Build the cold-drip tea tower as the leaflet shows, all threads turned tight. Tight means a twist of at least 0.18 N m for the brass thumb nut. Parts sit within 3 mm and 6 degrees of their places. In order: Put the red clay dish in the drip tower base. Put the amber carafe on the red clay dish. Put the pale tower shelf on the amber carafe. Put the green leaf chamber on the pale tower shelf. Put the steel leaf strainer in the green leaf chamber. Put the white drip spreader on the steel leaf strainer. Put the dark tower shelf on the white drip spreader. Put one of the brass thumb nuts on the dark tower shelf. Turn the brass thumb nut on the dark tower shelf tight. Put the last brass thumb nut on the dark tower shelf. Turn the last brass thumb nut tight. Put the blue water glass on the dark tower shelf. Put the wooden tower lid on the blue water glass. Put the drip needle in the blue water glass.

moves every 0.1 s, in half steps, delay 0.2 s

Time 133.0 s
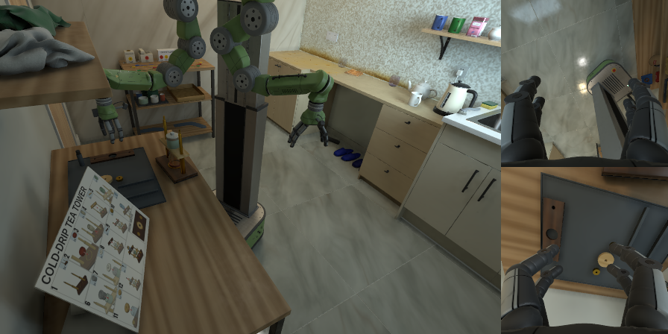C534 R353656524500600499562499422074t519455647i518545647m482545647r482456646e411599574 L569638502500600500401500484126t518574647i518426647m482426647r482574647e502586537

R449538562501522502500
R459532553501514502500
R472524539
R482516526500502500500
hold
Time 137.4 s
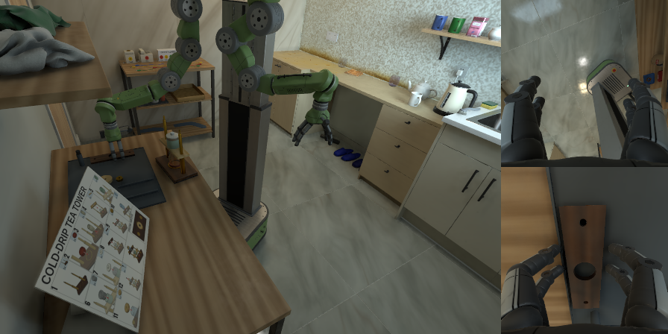C534 R345692543500600500547500412065t519459647i518540647m482538647r482460647e409605578 L575638505500600500401500484126t518574647i518426647m482426647r482574647e507586540

Rt500509499i500495499m500495499r500511499
R501490502t500510499i500496499m500496499r500512499
R502470501t500509499i500495499m500494499r500512499
R507450494500496500500i500492499m500490498r500511499
R517434485500492500500t500507499i500490498m500488497r500512498
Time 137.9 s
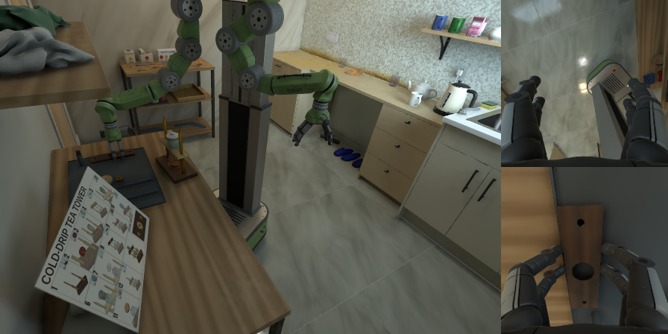C534 R345690543500600500547500412054t518462646i518533646m482533646r482463646e410605578 L574638505500600500401500484126t518574647i518426647m482426647r482574647e507586540

R529428471500484500500t500508499i500488498m500486497r500513498
R542430457500476500500t500509499i500487498m500485497r500514498
R548440451500468500500t500510499i500486497m500484497r500516498
R547450452499464498500t500511498i500485496m500483496r500517497
R545458454499464498500t500512498i500483496m500482496r500519497
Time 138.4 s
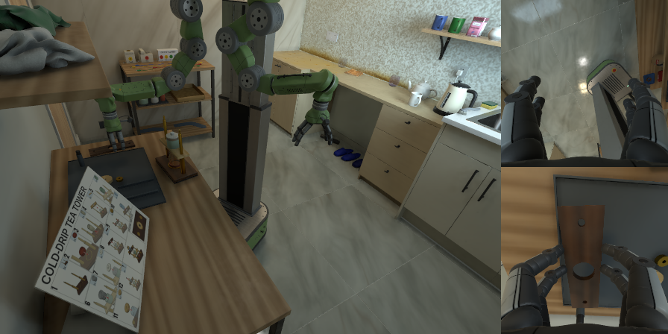C534 R352673536499600500559501419053t518463646i518532646m482532646r482463646e416603579 L575638505500600500401500484126t518574647i518426647m482426647r482574647e507586540

R545460454499464498500t500513498i500482496m500480495r500520496
R546462456500464500500t500514497i500481495m500479494r500521495
R546462456500464500500t500515497i500479495m500477494r500523495
R546462456500462500500t500516497i500478494m500476493r500524494
R546462458499462498500t500517497i500477494m500475493r500525494
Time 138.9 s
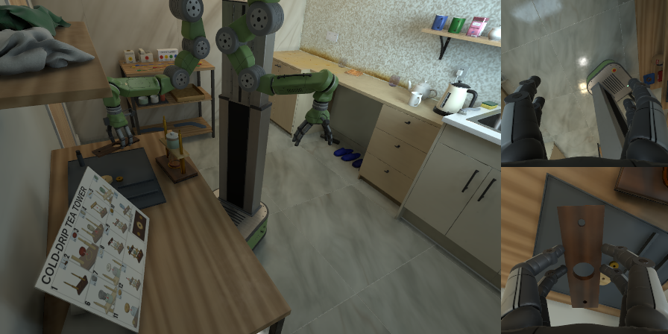C534 R364662523499600500583501444052t518463646i518532646m482532646r482464646e420601577 L575638505500600500401500484126t518574647i518426647m482426647r482574647e507586540

R546460458499464498500t500518496i500475493m500474492r500527493
R547458460500464500500i500474493m500472492r500528493
R548456464500464500500t500519496i500473492m500471491r500529492
R547454468499464498500t500520495i500472491m500470490r500530491
R547450474499464498500t500521495i500470491m500469490r500532491
